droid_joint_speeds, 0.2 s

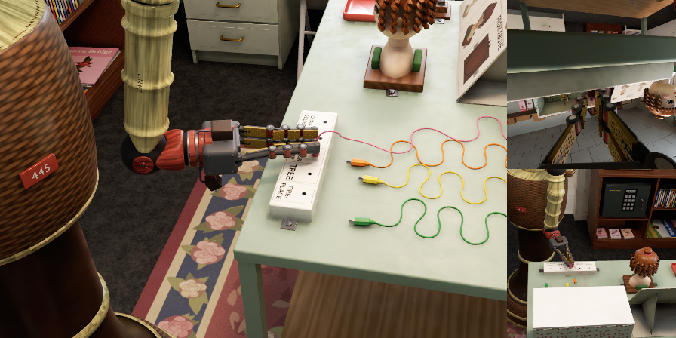R joints -45 50 84 59 2 -98 2, 397 372 59, 73 68 -7, -68 73 2, 12. Torso joints 412. Camera 905 -325 723, -52 57 -64, 77 63 -7

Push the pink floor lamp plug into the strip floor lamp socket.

[0.02, 0.05, -0.02, -0.04, -0.02, 0.01, 0.00, 1.00, 0.000]
